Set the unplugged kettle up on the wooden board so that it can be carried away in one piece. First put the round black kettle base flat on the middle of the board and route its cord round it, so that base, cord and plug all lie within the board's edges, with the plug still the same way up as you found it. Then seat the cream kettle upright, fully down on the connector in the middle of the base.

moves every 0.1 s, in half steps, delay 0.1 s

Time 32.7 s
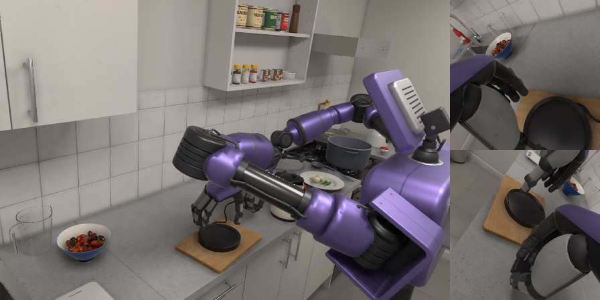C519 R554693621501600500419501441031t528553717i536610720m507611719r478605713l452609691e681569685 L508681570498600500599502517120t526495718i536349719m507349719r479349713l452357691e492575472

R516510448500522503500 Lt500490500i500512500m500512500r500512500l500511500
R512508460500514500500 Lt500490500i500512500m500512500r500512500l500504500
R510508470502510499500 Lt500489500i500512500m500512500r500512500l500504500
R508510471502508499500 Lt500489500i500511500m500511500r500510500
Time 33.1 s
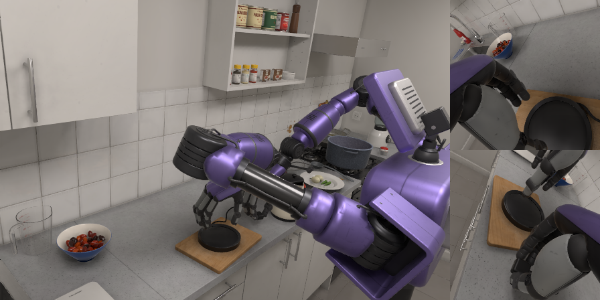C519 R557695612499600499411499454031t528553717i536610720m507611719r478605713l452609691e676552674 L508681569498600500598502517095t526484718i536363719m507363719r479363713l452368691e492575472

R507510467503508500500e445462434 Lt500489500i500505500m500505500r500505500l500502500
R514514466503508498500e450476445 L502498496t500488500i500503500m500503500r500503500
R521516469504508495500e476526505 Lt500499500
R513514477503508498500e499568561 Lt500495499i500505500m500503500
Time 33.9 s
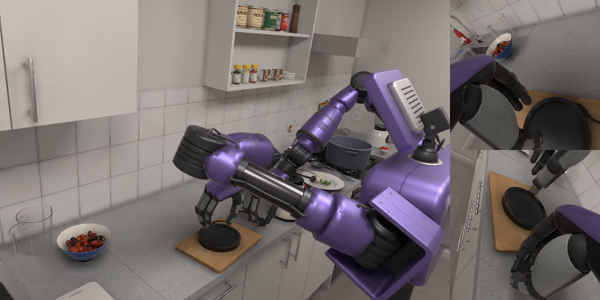C519 R559699605500600501406500467031t527553717i537609720m507611719r478605713l452609691e671550669 L508681570498600500598502517062t527463718i536375719m507375719r479373713l452370691e492575472

R507516490
R508514494
hold
hold
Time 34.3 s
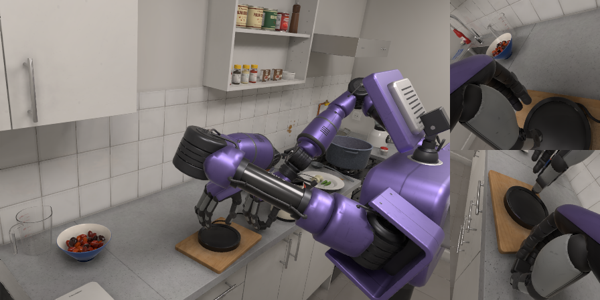C519 R559702603499600501405500469031t527552717i537609720m507611719r478605713l452609691e670556674 L508681570498600500599502517062t527462718i536374719m507374719r479373713l452370691e492575472

hold
hold
hold
hold
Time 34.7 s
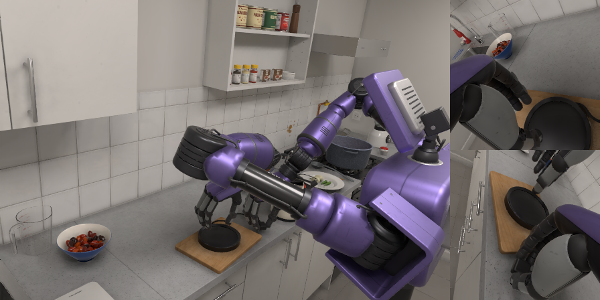C519 R560702602499600500405500469031t527552717i537609720m507611719r478605713l452609691e671556674 L508681569498600500599502517062t527462718i536374719m507374719r479373713l452370691e492575472

R506502495
hold
hold
hold
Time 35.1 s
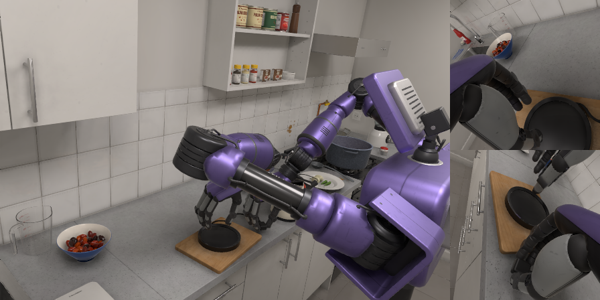C519 R560702602499600500405499469031t527553717i537609720m507611719r478605713l452609691e671557674 L508681569498600500598502517062t527462718i536374719m507374719r479373713l452370691e492575472

Rt500511498i499492498m500496499 L503498500500504500500t500496500i500504500m500504500r500504500l500504500
Rt500504499i500497499m500499499 L504498505500510500500t500495500i500505500m500505500r500505500
Rt500499500i500501500m500501500r500501500l500501500 L503500510500516500500i500505500m500505500r500505500l500505500
Rt500498500i500502500m500502500r500503500l500503500 L504500515502522499500t499496500i500505500m500505500r499505500l500505500
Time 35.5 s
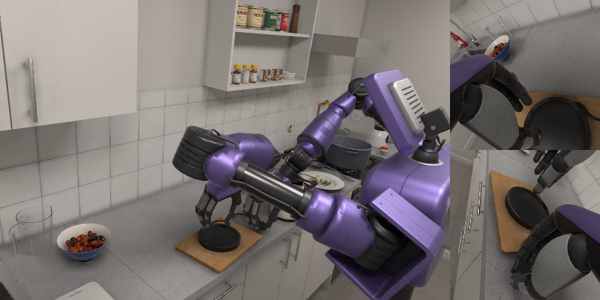C519 R560702602499600500405500469033t527551717i537610720m507612719r478605713l452609691e671557674 L508682571498600500599502510053t527458718i536379719m507379719r479378713l452374691e492575471

Rt500497500i500503500m500503500r500504500l500504500 L505500519502530499500t499496500i500505500m500505500r499505500l500505500e493510485
Rt500496500i500504500m500504500r500505500l500505500 L506500521502534499500i500505500m500505500r500505500l500505500e493510480
Rt500493500i500509500m500507500r500513500l500513500 L507500522503536498500t500496500i500505500m500505500r500505500l500505500e492512476
Rt500495500i500507500 L505500524503536498500t500496500i500505500m500505500r500505500l500506500
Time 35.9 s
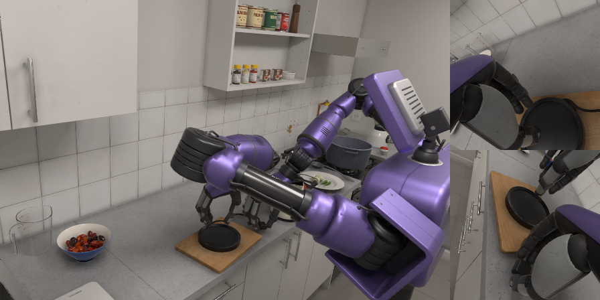C519 R560702602499600500405499469044t527546717i537616720m507617719r478613713l452617691e671557674 L509682576499600499599501484042t526454718i536385719m507385719r478385713l451380691e491575466

R502494496e487498493 L503500523503536498500t500496500i500505500m500505500r500505500l500506500
R502484496e492496493 L504502522503534498500t500496500i500505500m500505500r500505500l500506500
R503468498e502492496 L504500522504534499500t500495500i500505500m500505500r500505500l500506500
R504452499t500497500i500504500m500504500r500504500l500504500e510490500 L505500524504536499500t500495500i500505500m500505500r500505500l501506500
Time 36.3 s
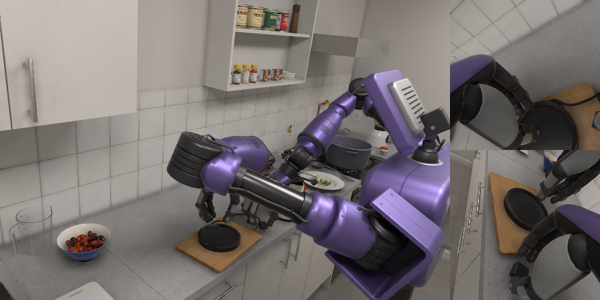C519 R560700602499600500405499469050t526543717i537620720m507620719r478621713l452624691e672557674 L509683581501600498592499461032t526449718i536391720m507391719r478390713l451387691e490576461

R501434502e520492507 L505500524505536496500t500495500i500506500m500505500r500505500l501506500
R500422510499498498500t500497500e528484504 L505502524505534496500t500495500i500506500m500505500r500505500l500506500
R496414518499496498500t500492500i500507500m500507500r500507500l500508500e527482499 L504502522504534499500t500495500i500506500m500505500r500505500l500506500
R492408526502496499500t500496500i500503500m500504500r500504500l500504500e532492509 L504500522504534499500t500495500i500506500m500505500r500505500l500506500
